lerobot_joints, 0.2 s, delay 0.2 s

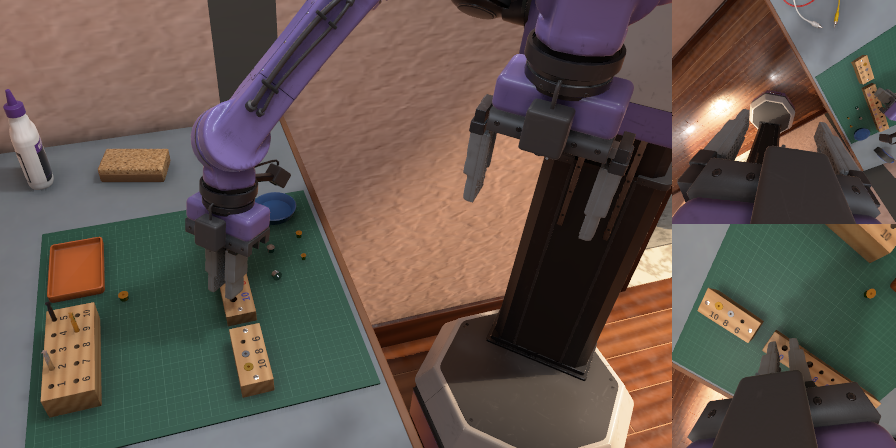R joints 127 -1 -24 89 51 -42 -33, 579 -387 59, 21 0 -98, 0 -100 0, 17. L joints 136 -14 39 49 16 -107 73, 547 -44 318, 0 0 -100, 0 -100 0, 94. Torso joints 762. Camera 1012 8 675, -66 -35 -67, -48 88 1
{"right_j1.pos": 127.5, "right_j2.pos": -1.3, "right_j3.pos": -24.1, "right_j4.pos": 88.5, "right_j5.pos": 50.9, "right_j6.pos": -41.7, "right_j7.pos": -33.4, "right_grip.pos": 18, "left_j1.pos": 135.8, "left_j2.pos": -14.1, "left_j3.pos": 39.4, "left_j4.pos": 48.5, "left_j5.pos": 16.4, "left_j6.pos": -107.4, "left_j7.pos": 72.9, "left_grip.pos": 100, "t1.pos": 762.1}

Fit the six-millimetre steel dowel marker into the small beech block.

{"right_j1.pos": 126.5, "right_j2.pos": 0.3, "right_j3.pos": -24.9, "right_j4.pos": 91.0, "right_j5.pos": 53.2, "right_j6.pos": -38.2, "right_j7.pos": -36.7, "right_grip.pos": 18, "left_j1.pos": 135.9, "left_j2.pos": -14.1, "left_j3.pos": 39.4, "left_j4.pos": 48.4, "left_j5.pos": 16.5, "left_j6.pos": -107.7, "left_j7.pos": 73.0, "left_grip.pos": 100, "t1.pos": 760.8}
